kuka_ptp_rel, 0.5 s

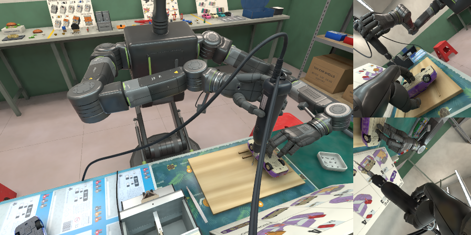R joints 102 14 -82 102 9 -51 -16, 619 124 1043, 100 1 3, -1 100 -7, 35, tips 16 21 124, 21 71 126, 4 71 125, -12 71 122, -28 69 109. L joints 72 49 -53 61 133 -84 -87, 568 262 796, 3 -50 -87, 0 87 -50, 48, tips 15 -16 124, 24 -78 125, 7 -79 125, -10 -40 66, -22 -39 60. Torso joints 150. Base. Camera 907 -180 1312, -76 22 -61, 29 96 -2

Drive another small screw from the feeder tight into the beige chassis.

R: PTP_REL {A1 -3.03, A2 -13.05, A3 -1.41, A4 -15.49, A5 -4.37, A6 8.04, A7 0.86}
R: GRIP(19.7)
R: SET_thumb({thumb_x -1.2, thumb_y -0.7, thumb_z 0.9})
R: SET_ring({ring_x -0.2, ring_y -1.5, ring_z -0.6})
L: PTP_REL {A1 -0.07, A2 -0.09, A3 -0.06, A4 -0.02, A5 -0.07, A6 0.08, A7 -0.01}
L: GRIP(33.0)
